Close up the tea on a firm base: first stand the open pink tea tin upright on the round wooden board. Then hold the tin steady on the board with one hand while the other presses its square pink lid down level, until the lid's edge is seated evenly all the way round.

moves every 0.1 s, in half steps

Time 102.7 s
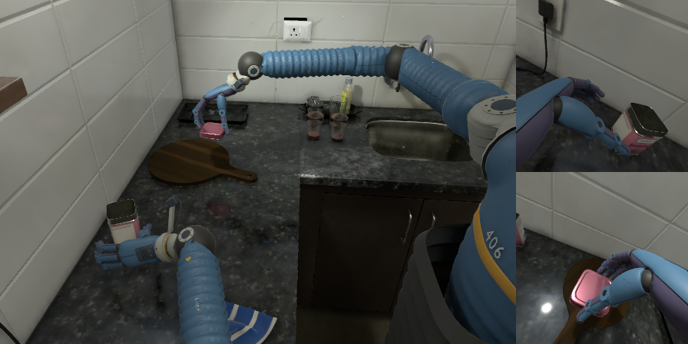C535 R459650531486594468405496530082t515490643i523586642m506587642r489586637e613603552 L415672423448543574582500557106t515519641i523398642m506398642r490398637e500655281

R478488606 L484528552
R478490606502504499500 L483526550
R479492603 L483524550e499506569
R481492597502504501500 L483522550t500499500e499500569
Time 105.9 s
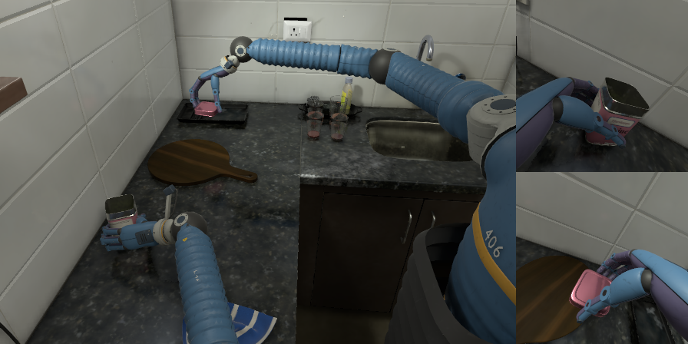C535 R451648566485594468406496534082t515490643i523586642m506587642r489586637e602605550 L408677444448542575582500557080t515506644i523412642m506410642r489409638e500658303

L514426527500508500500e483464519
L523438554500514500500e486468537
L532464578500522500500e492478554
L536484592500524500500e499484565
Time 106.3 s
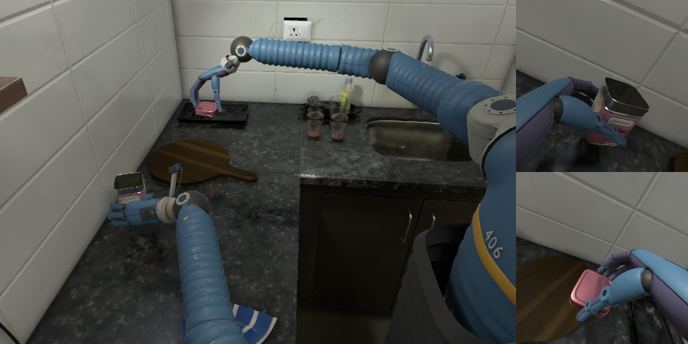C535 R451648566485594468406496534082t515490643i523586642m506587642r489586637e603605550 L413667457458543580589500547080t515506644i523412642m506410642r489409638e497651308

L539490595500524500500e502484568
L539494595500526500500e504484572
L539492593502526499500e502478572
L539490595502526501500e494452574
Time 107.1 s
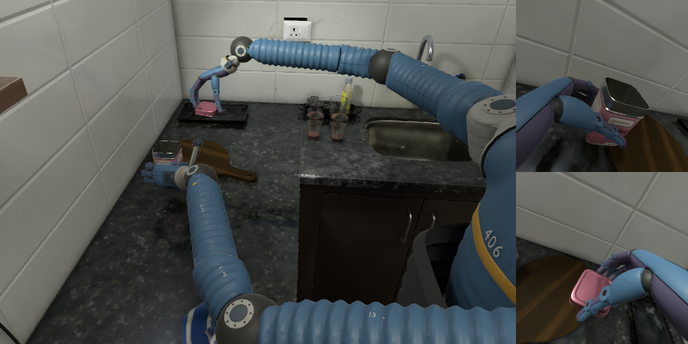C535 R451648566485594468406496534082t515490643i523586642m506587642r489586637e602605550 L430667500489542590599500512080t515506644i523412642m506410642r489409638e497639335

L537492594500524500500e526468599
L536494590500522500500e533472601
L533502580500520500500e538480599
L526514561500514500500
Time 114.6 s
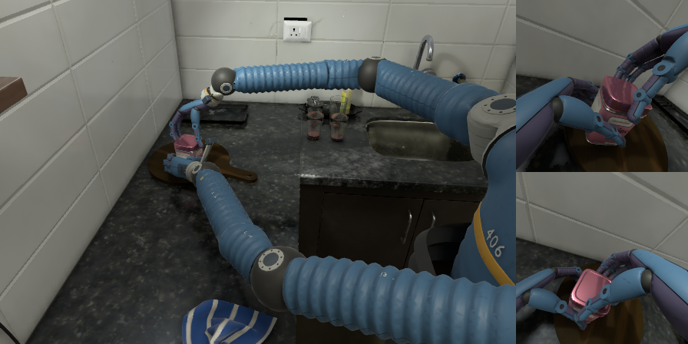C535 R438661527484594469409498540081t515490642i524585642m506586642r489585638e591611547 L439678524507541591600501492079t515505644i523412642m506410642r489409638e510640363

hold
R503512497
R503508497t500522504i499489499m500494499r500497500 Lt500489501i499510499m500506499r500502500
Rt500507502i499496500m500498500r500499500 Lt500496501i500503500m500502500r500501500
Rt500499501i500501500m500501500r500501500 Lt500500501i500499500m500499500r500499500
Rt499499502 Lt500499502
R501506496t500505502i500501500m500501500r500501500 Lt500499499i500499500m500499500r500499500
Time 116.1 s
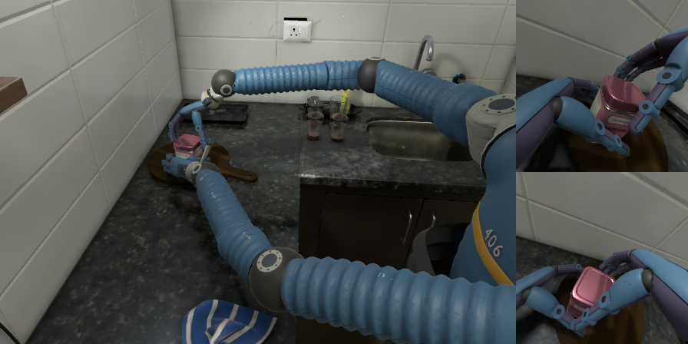C535 R439663527484594469409498540104t515480641i523599642m507599642r489599638e592611547 L439678524507541591600501492101t515517642i523400642m506401642r489401638e510640362

R501476498t500499500i500502500m499503500r500504500 L500490484t500503499i500498500m500497500r500496500
R502458499t500498500i500503500 L493484469t500504500i500496500m500495500r500495500
R505442503i500503500 L485476452
R508434506t500502500 L482470443
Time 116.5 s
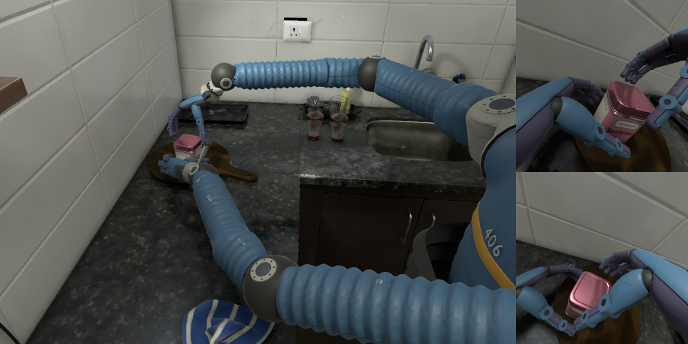C535 R439656528484594469409498540107t515480641i523601642m506601642r489602638e592610548 L437676519506541591600501492109t515521641i523397642m506396642r489396638e506640356

R512420513t500501500 L481466441e469480455
R514406519 L481466441e469474455
R515398525 L481462439e470472452
R515400525 L480460437e472472452
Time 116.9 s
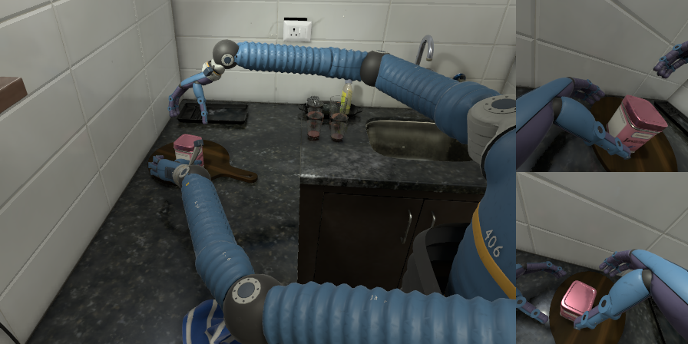C535 R441639532484594469409498540106t515481641i523602642m506601642r489602638e594605548 L433669507506541591600501493109t515521641i523397642m506396642r489396638e499637342

R514416521 L478452436e471466450
R512440513 L480452437e474464451
R506468507 L483458449
R502484501 L490470463
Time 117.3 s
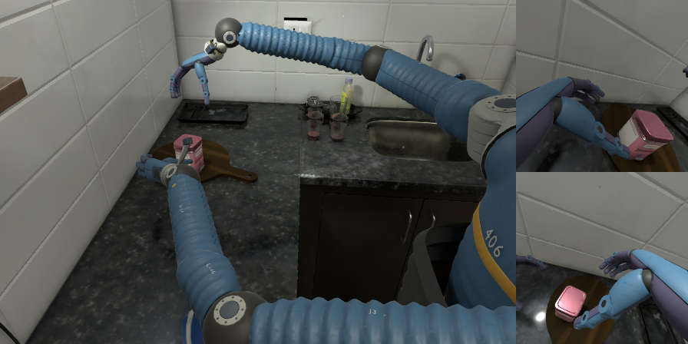C535 R443626535484594469409498540106t515481641i523602642m506601642r489602638e594602549 L429660495506540591600501493109t515521641i523397642m506396642r489396638e493630329

L497484480
hold
hold
hold
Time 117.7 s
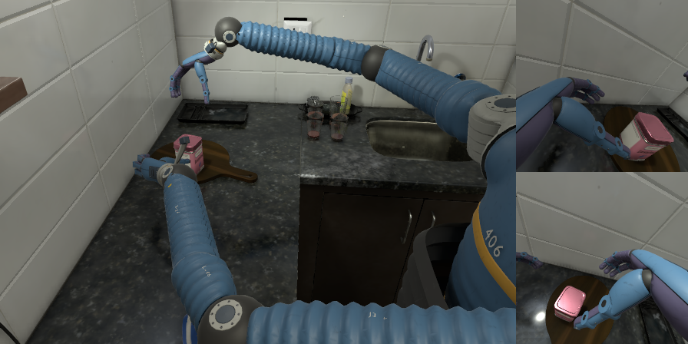C535 R443626536484594469409498540106t515481641i523602642m506601642r489602638e594602549 L428659492507541591600501492109t515521641i523397642m506396642r489396638e492629327

hold
hold
L501494498
hold
hold
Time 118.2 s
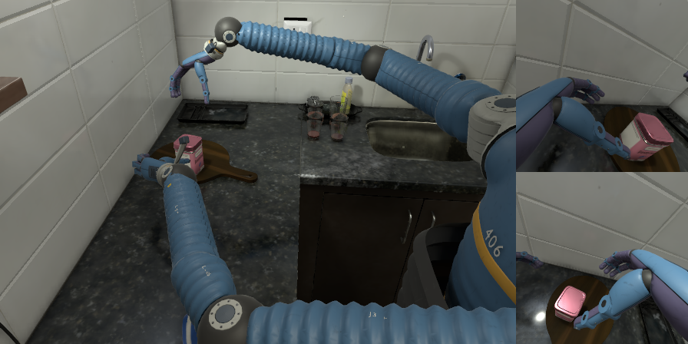C535 R443626535484594469409498540106t515481641i523602642m506601642r489602638e594602549 L428659492507540591600501492109t515521641i523397642m506396642r489396638e492629327

L503498497
hold
hold
hold
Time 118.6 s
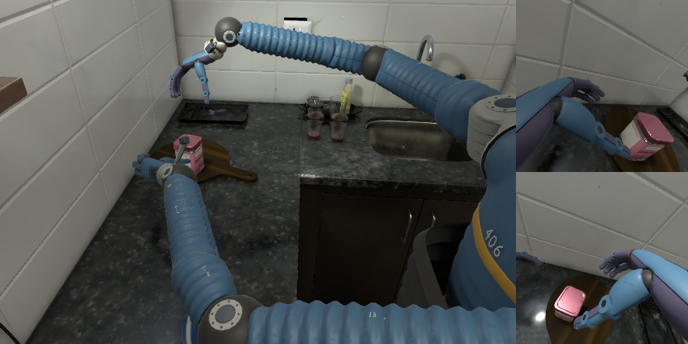C535 R443626536484594469409498540106t515481641i523602642m506601642r489602638e594602549 L428659492507541591600501492109t515521641i523397642m506396642r489396638e492629327

hold
hold
hold
hold
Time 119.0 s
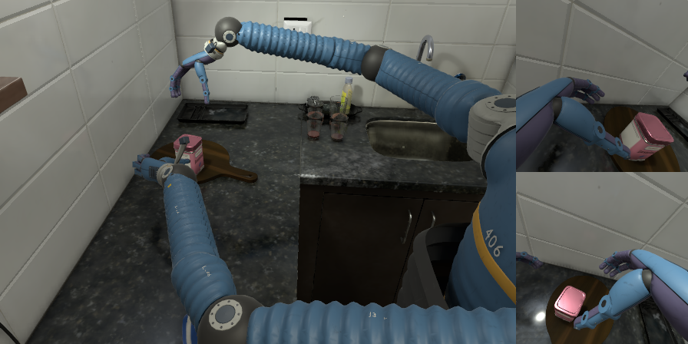C535 R443626536484594469409498540106t515481641i523602642m506601642r489602638e594602549 L428659492507541591600501492109t515521641i523397642m506396642r489396638e492629327

hold
hold
hold
hold
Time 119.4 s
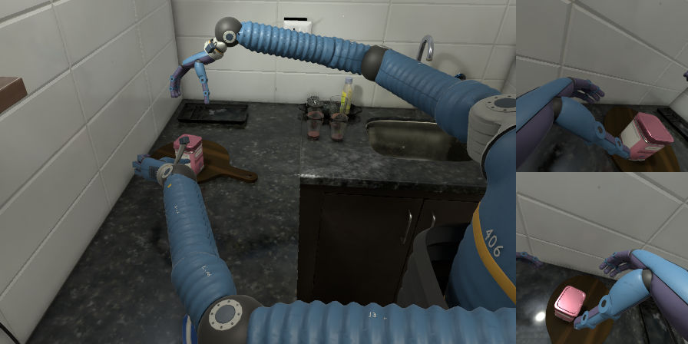C535 R443626536484594469409498540106t515481641i523602642m506601642r489602638e594602549 L428659492507541591600501492109t515521641i523397642m506396642r489396638e492629327

done
